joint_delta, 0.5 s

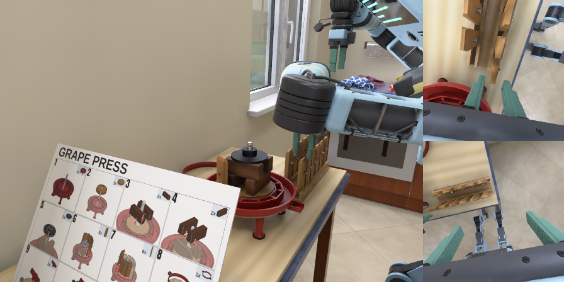R joints 159 32 -89 99 -53 105 -107, 412 -130 1175, 0 0 -100, 0 -100 0, 110. L joints 132 43 -93 123 100 -90 -10, 413 161 948, 0 0 -100, -100 0 0, 30. Torso joints 368. Base. Camera 149 1008 1264, 55 -78 -31, -82 -57 -1

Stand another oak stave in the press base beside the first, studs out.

L468500483503463519505500 B500500500
